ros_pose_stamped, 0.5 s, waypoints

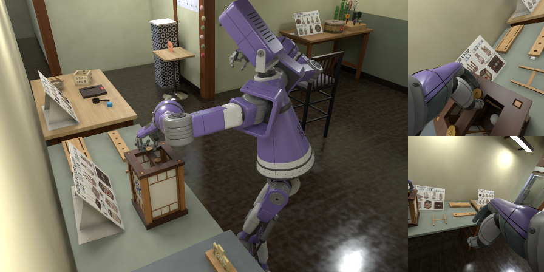R 288 -402 491, 17 38 -91, 95 19 26, 38, tips 15 20 124, 23 73 126, 6 73 125, -10 40 66. L 456 261 311, 0 -1 -100, -91 -42 1, 31, tips 15 -23 125, 24 -70 125, 6 -70 125, -10 -40 66. Base. Camera -284 1276 1095, 36 -78 -51, -91 -41 -2
right_pose: {position: {x: 0.2878, y: -0.4017, z: 0.4907}, orientation: {x: -0.599, y: -0.771, z: -0.209, w: 0.051}}
right_gripper: {position: 0.0382}
right_thumb: {thumb_x: 0.0148, thumb_y: 0.0201, thumb_z: 0.1243}
right_index: {index_x: 0.0233, index_y: 0.0735, index_z: 0.1256}
right_middle: {middle_x: 0.0064, middle_y: 0.0732, middle_z: 0.1254}
right_ring: {ring_x: -0.0100, ring_y: 0.0405, ring_z: 0.0660}
left_pose: {position: {x: 0.4559, y: 0.2611, z: 0.3108}, orientation: {x: 0.842, y: -0.540, z: 0.000, w: 0.004}}
left_gripper: {position: 0.0311}
left_thumb: {thumb_x: 0.0151, thumb_y: -0.0235, thumb_z: 0.1249}
left_index: {index_x: 0.0240, index_y: -0.0697, index_z: 0.1251}
left_middle: {middle_x: 0.0065, middle_y: -0.0696, middle_z: 0.1254}
left_ring: {ring_x: -0.0099, ring_y: -0.0403, ring_z: 0.0658}
base: {forward: 0.0000, left: 0.0000, turn_left: 0.000}

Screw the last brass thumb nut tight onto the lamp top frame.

right_pose: {position: {x: 0.2880, y: -0.4018, z: 0.4901}, orientation: {x: -0.599, y: -0.771, z: -0.209, w: 0.052}}
right_gripper: {position: 0.0384}
right_thumb: {thumb_x: 0.0141, thumb_y: 0.0198, thumb_z: 0.1246}
right_ring: {ring_x: -0.0100, ring_y: 0.0404, ring_z: 0.0655}
left_pose: {position: {x: 0.4561, y: 0.2613, z: 0.3103}, orientation: {x: 1.000, y: -0.027, z: -0.001, w: 0.001}}
left_gripper: {position: 0.0255}
left_thumb: {thumb_x: 0.0151, thumb_y: -0.0290, thumb_z: 0.1239}
left_index: {index_x: 0.0240, index_y: -0.0672, index_z: 0.1251}
left_middle: {middle_x: 0.0065, middle_y: -0.0660, middle_z: 0.1254}
left_ring: {ring_x: -0.0100, ring_y: -0.0405, ring_z: 0.0655}
base: {forward: 0.0000, left: -0.0002, turn_left: 0.001}
